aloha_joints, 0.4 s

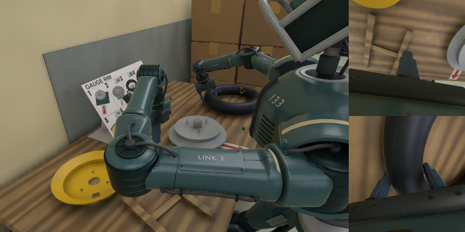R joints 94 65 -119 52 -85 87 -126, 400 -632 35, -31 -13 -94, -88 -34 34, 68. L joints 92 20 -80 95 -86 100 -120, 440 36 181, -1 -1 -100, -27 -96 1, 0. Torso joints 345. Base. Camera 178 569 584, 31 -82 -48, -94 -34 -2
[1.608, 0.356, -1.401, 1.662, -1.508, 1.743, -2.102, 0.00, 1.643, 1.137, -2.084, 0.903, -1.478, 1.516, -2.191, 0.62, 0.345, 0.000, 0.000, 0.000]

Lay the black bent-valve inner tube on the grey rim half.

[1.604, 0.358, -1.403, 1.666, -1.511, 1.739, -2.102, 0.00, 1.699, 1.145, -2.121, 0.923, -1.474, 1.535, -2.188, 0.52, 0.347, 0.000, 0.000, 0.000]
